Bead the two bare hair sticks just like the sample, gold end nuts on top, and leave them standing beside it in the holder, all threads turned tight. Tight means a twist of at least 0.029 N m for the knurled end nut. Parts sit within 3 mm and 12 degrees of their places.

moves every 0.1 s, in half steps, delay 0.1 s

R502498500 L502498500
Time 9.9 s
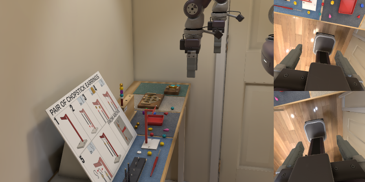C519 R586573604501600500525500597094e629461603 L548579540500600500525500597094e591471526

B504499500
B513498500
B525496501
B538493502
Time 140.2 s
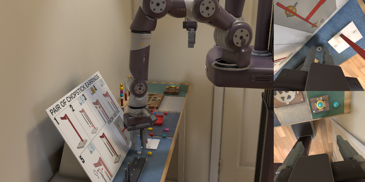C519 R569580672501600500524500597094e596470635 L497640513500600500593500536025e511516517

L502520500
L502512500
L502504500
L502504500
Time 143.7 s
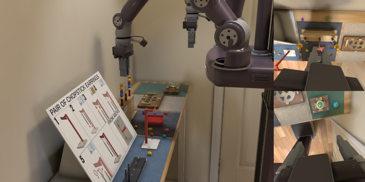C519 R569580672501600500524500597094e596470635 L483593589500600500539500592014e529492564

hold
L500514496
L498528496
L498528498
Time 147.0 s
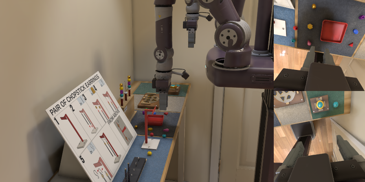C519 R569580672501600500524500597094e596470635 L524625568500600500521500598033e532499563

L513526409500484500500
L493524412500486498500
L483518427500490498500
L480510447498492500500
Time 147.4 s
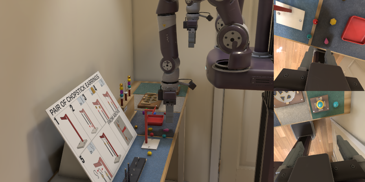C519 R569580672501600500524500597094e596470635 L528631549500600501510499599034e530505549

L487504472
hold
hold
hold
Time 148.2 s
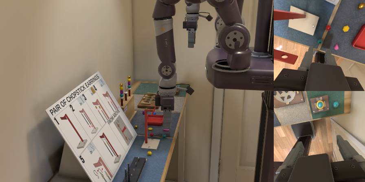C519 R569580672501600500524500597094e596470635 L525633542500600500507500600034e527507542

hold
L500502500500500500491
L498520500
L498540500500500502500
L498544500
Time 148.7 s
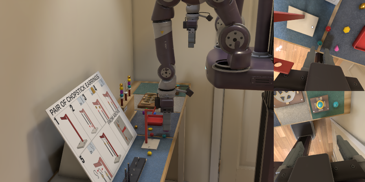C519 R569580672501600500524500597094e596470635 L524636543500600500507500600025e526509543

L498536500
L502526500
L502518500
L502512500
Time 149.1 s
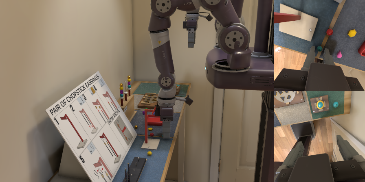C519 R569580672501600500524500597094e596470635 L524644543500600500507500600025e522517543

L502508498
hold
hold
L500500500
L500498500500500500475
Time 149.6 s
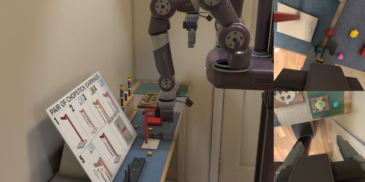C519 R569580672501600500524500597094e596470635 L524645543500600500507500600025e522519543

hold
hold
hold
L500492498
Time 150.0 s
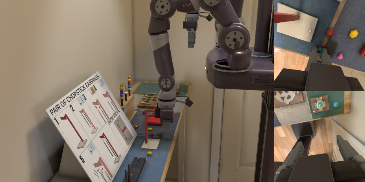C519 R569580672501600500524500597094e596470635 L524645543500600500507500600014e522519543

L500466498
L504440506
L517438533
L528448565
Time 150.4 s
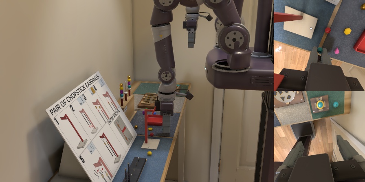C519 R569580672501600500524500597094e596470635 L524637544499600500507500600014e525512543

Re500502500 L529454583e541456573
Re500502500 L521458587e531460573
Re500502500 L495454582e526458555
Re500502500 L467448573e517456533
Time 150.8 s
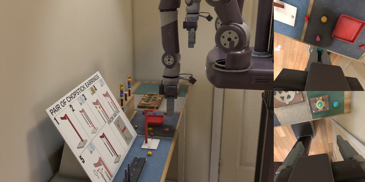C519 R569580672501600500524500597094e596470635 L529628560499600499507501600014e533502559

Re500502500 L444442562e514458513
L430442555
L424442547
L419444539
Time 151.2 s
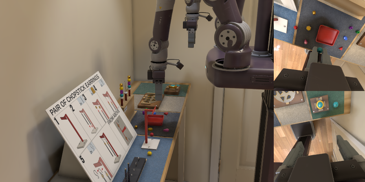C519 R569580672501600500524500597094e596470635 L517614575500600500507500600014e537493563

L419446537
L417446537
L419446535
L421446533
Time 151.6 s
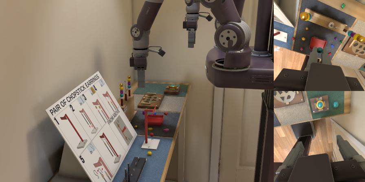C519 R569580672501600500524500597094e596470635 L499602583500600500507500600014e535491562

L435456528
L451466522
L474482511
hold
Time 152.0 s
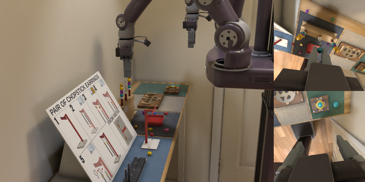C519 R569580672501600500524500597094e596470635 L486593589500600500507500600014e532492563

L502498498
hold
hold
hold
hold
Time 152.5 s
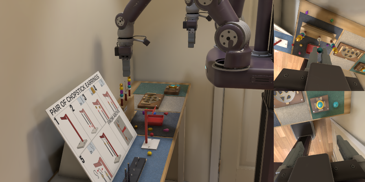C519 R569580672501600500524500597094e596470635 L485593589500600500507500600014e531492563

L504498496
hold
hold
hold
L502514498
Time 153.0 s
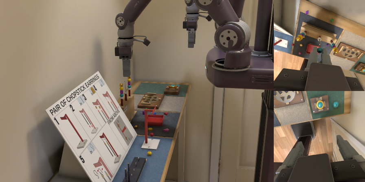C519 R569580672501600500524500597094e596470635 L486593589500600500507500600014e531492563

L504528496
L502526496502500500500
L502518498
L502518498
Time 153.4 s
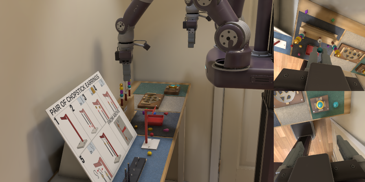C519 R569580672501600500524500597094e596470635 L486598589500600500507500600014e530495563

L504524498
L504534498
L502542500
L502542498
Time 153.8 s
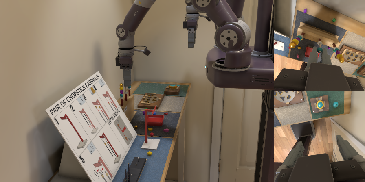C519 R569580672501600500524500597094e596470635 L486605589500600500507500600014e528498565

L504538498
L504522498
hold
hold
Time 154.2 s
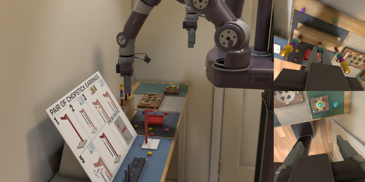C519 R569580672501600500524500597094e596470635 L486612589500600500507500600014e525503566

hold
hold
hold
L502500498500500500512
